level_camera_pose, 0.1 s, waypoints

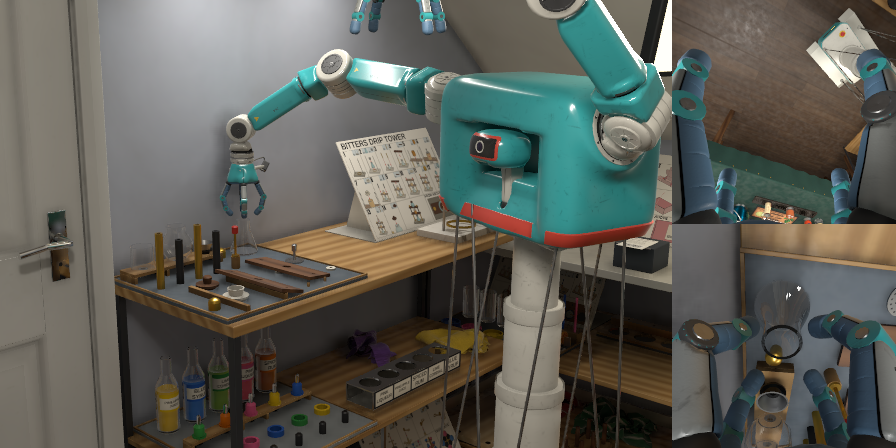R -239 514 2243, 0 100 -1, 15 -1 -99, 53, tips 0 -33 123, 33 0 123, 0 33 123, -33 0 123. L 92 27 1324, 0 100 0, -48 0 88, 126, tips 0 73 123, 73 0 123, 0 -73 123, -73 0 123. Base. Camera 1493, 0 24 97, 100 0 0
R440629811500600499515499401053t500500500i500500500m500500500r500500500 L523507581500600500452500588126t500500500i500500500m500500500r500500500 B500500500

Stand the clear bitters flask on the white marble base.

R440633811500600500515500401048t500504500i496500500m500496500r504500500 B500500501
